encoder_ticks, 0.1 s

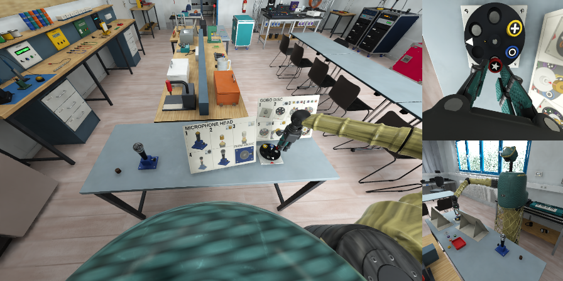R joints 98 83 61 111 83 70 -37, 576 -548 953, 0 0 -100, 92 -40 0, 26. Torso joints 806. Base. Head -10 50. Camera 126 -15 1650, 63 -11 -77, -17 -98 0
3166,2995,2744,3315,2993,2849,1623,26,806,0,0,2048,1933,2617

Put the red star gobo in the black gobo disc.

3160,2993,2738,3312,2990,2838,1652,0,806,0,0,2048,1934,2617
